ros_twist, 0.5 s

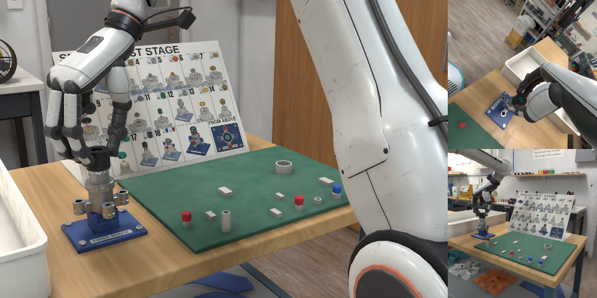R 623 49 150, 0 0 -100, -14 99 0, 32, tips 21 40 176, 34 93 178, 9 94 178, -14 58 82, -31 59 74. Base. Camera -97 340 406, 75 -57 -32, -61 -80 0

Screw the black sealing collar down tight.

twist: {linear: {x: -0.001, y: 0.001, z: -0.001}, angular: {x: -0.01, y: -0.01, z: -1.28}}
gripper: {position: 0.017}
thumb: {thumb_x: 0.000, thumb_y: -0.009, thumb_z: 0.002}
index: {index_x: -0.001, index_y: 0.005, index_z: 0.000}
middle: {middle_x: 0.000, middle_y: 0.003, middle_z: 0.000}
ring: {ring_x: -0.001, ring_y: 0.005, ring_z: -0.002}
little: {little_x: 0.000, little_y: 0.000, little_z: 0.000}
cmd_vel: {linear: {x: 0.000, y: 0.000}, angular: {z: 0.000}}
